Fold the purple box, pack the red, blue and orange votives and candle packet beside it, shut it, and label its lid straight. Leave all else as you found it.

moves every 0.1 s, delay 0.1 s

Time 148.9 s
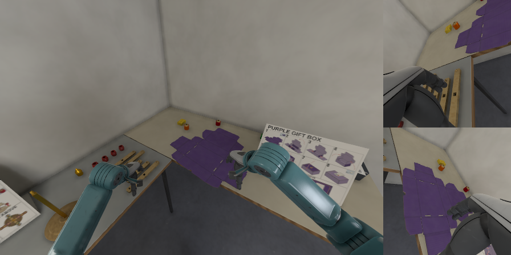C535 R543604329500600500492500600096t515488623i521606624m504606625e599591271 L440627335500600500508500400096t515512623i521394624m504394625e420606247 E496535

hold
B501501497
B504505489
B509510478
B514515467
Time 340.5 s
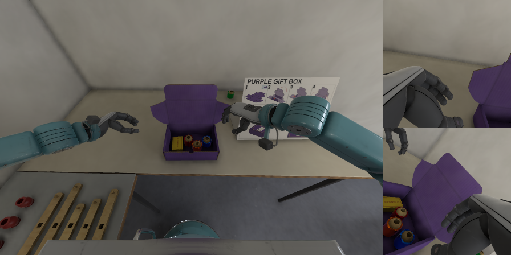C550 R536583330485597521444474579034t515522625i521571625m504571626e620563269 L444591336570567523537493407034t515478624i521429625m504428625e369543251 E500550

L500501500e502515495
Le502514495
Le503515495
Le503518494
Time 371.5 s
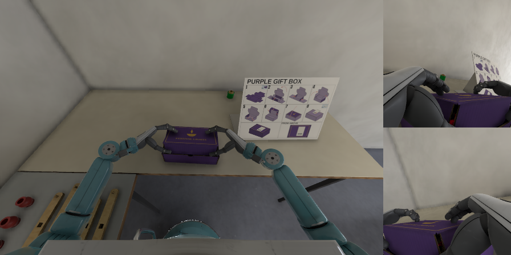C549 R520606326408539499488474596081t514498624i521592625m505596625e591601237 L480606328591540490477528407077t515498624i521409626m505404625e416603242 E500550

Rt501512501i500493501m499495501 Lt500491500i500504500m499503500
Rt501520501i500488501m499492501 Lt500487500i500507500m499504500
R499501499497501497500m499491500 L501501499498498504500t500491500i500504500
R498502498494505492500t501508500i500495500m499492500 L503502497495494510500t500496500i500503500m499506500
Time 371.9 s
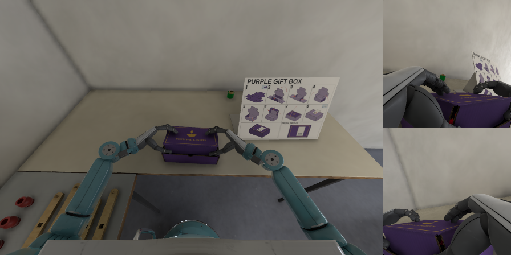C549 R520606326408540500489474596067t514508625i521584626m505596625e591601236 L480606328591540490477528407067t515491624i521414626m505404625e416603241 E500550

R497502496492507486500t501500500i500501500m499493500 L504502495493493515500i500499500m499505500e490497495
R497502495491506483500t502496499i500504499m498494500 L503502494493494517500t500502500m499504500
R498501497490504482500t501497500i500505500m498494500 L502501496492497518500t500500501i500501500m499507500
R498500499488502483500t501498500i500505499 L501501498490498518500t500499500i500501500
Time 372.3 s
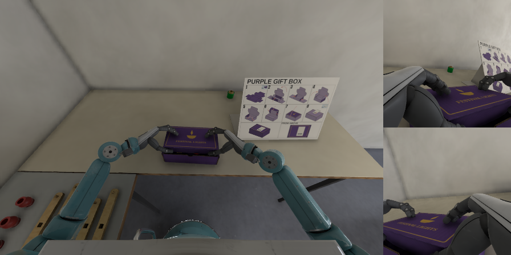C549 R519606325416554503492483598067t514508625i521583626m507598625e592601236 L481606327584555494481518404067t515491624i521414626m506402625e413602240 E500550

R499499501486501485500t501499500m497493500 L501499501487499517500t501498500
R500498503484500486500t501500500i500503500 L501498503485500516500t501497500i500499500
R500498505483500486500t501500500 L501498504484500515500t501496500
R499497506484499486500i500504500m498497500 L502497506485500515500t500503500i500495500m498504500
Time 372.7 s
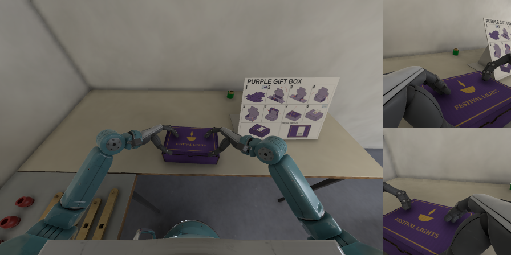C549 R519606325431572491492504600073t515504625i521588626m506595625e589600250 L481606327567572483480496402066t515492624i521415626m506407625e412598254 E500550

R499496509488499485500t500497500i500504500 L502496509489501516500t500506500i500494500
R499497514493498483500 L503497514495503518500m498500501
R499498512497498487500 L503499512499503514500m498499501
R499500506m499502501 L501500506m499498501
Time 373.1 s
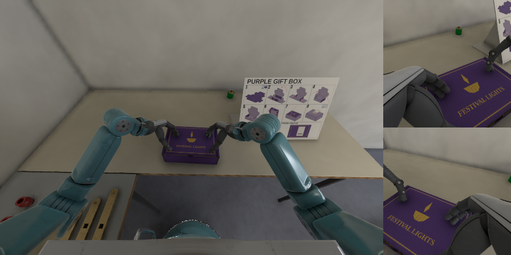C549 R519605329449584479493520598076t515501625i521592626m505592625e586595266 L481605330548583472481479404072t515497624i521409626m504411625e415593269 E500550

R500500501500499499500 Lm499496501
hold
Lm499496500
Rm499502500 L500500501m499495500
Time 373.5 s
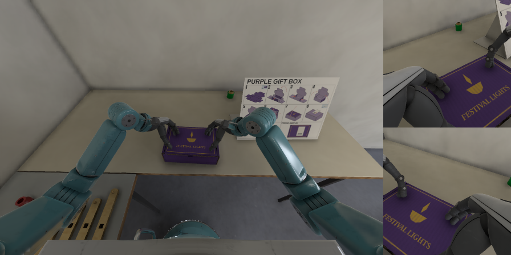C549 R520605330452585479493520598077t515501625i521593626m504592626e585595266 L481605331545585472481479404072t515497624i521409626m504411626e415593269 E500550

hold
hold
Rm499503500 Lm500497500
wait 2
R500501501499500499500m500503500 L501502500500500501500
R499502502500500497500 L501503501500501503500
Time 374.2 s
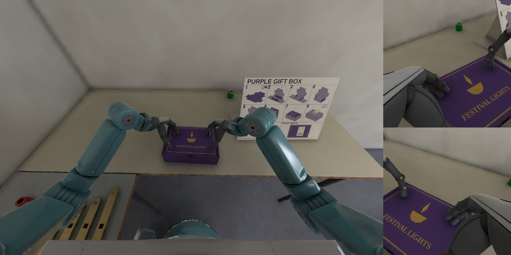C549 R520605329452585479493520598077t515501625i521593626m504592625e585595267 L481605331545585473481479404074t515497624i521409626m504408625e415593269 E500550

R499503504504499493500 L502504502504501506500
R499505505508499490500m500504500 L503506503510501509500m500498500
R498506503513499489500 L502507502515501509500m500498500
R498508501516499490500 L501509500517501508500
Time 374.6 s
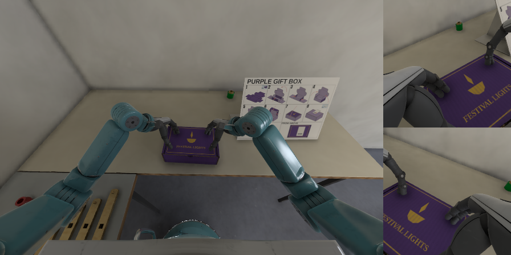C549 R519606331459590483493516599077t515501625i521593626m504593625e585594268 L482606332538590478482484403074t515497624i521409626m504409625e415592270 E500550

R499510499517500493500 L500510499518500505500
R500508498515500496500 L500508498517500503500
R504496497508500498500m499502500 L495496498
R509482498501500499500m499501500 L491483499501500501500
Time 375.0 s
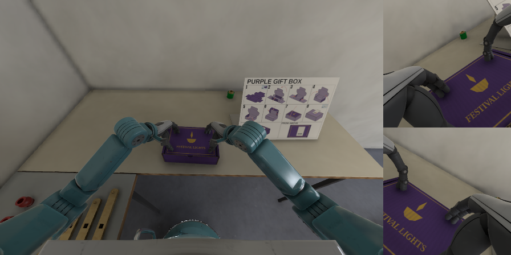C549 R520609331470595506493492599078t515501625i521593626m504595625e588597262 L481609332531595503482509402074t515498624i521409626m504407625e412595262 E500550

R512474498497500500500m500498500 L489474500497500500500m500501500
R511474497496500500500 L489474498496501501500m500502500
R507483498 L492483499
Rm500499500 L497494500499500500500
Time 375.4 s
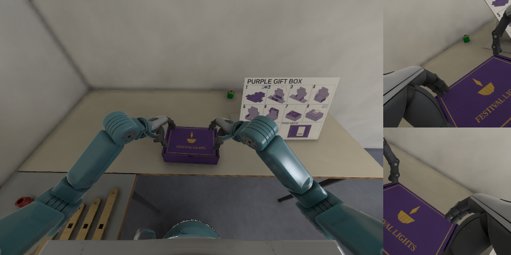C549 R524600330470595503493494600078t515501625i521593626m504595625e589594265 L477600332530595500481506402074t515498624i521409626m504408625e410592266 E500550

Rm500499500
hold
hold
B500498499
B502494496
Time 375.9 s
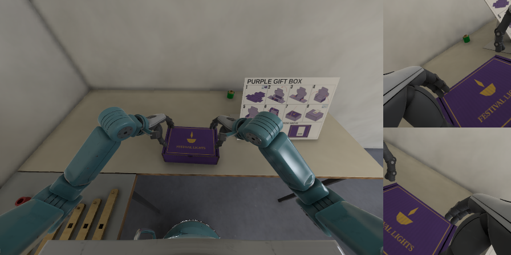C549 R524599330470595503493495600077t515501625i521593626m504593625e589594266 L477599332530595499481505402074t515498624i521409626m504409625e410592267 E500550

B504487492
B506479488
B508471484
B511465479
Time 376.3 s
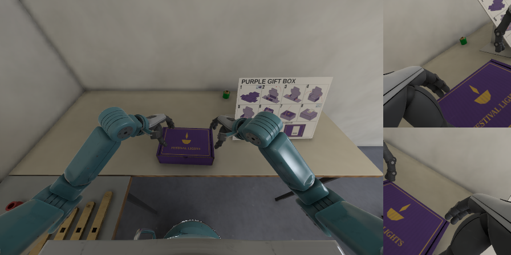C549 R524599330470595503493495600077t515501625i521593626m504593625e592594266 L477599332530595499481505402074t515498624i521409626m504409625e413592268 E500550

B512460476
B513454473
B514449470
B516444467
